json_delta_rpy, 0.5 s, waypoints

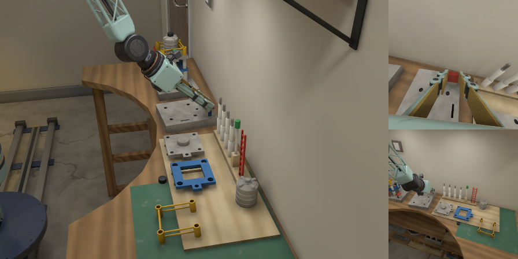R 937 -189 86, 72 9 -68, 12 -99 0, 33. Camera 662 -1455 772, 16 84 -53, 98 -19 -1

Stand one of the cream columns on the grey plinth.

{"arm": {"position": {"x": -7.3, "y": -0.6, "z": 7.0}, "rotation": {"roll": 0.1, "pitch": 0.0, "yaw": 0.0}, "grip": 0.25}}
